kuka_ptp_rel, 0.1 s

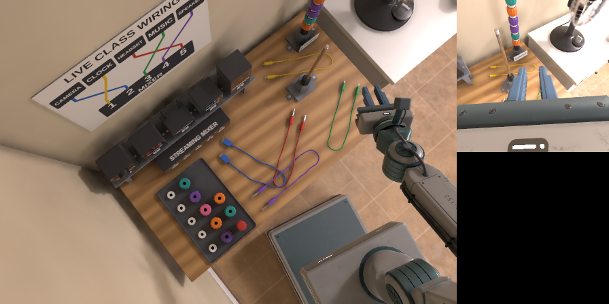R joints 4 -5 -1 129 -88 18 -89, 544 -109 373, 76 -37 -54, -36 -92 12, 18. Torso joints 487. Camera 456 333 1206, 13 -7 -99, -45 -89 0

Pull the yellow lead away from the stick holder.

PTP_REL {A1 0.81, A2 3.29, A3 -0.71, A4 -0.74, A5 -6.25, A6 -1.84, A7 6.15}
